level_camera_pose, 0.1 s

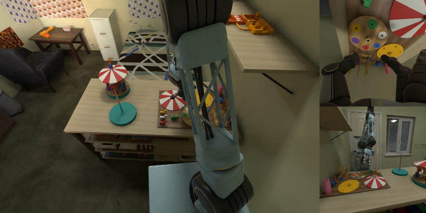R 216 722 601, 43 89 12, -21 -3 98, 60, tips 0 -50 176, 30 125 157, 0 33 178, -30 125 157. Camera 900, 0 79 61, 100 0 0
R554681400543589512479497598060t500500500i500500500m500500500r500500500

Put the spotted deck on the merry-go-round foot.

R559688400554584499506497600048t500511500m500498500
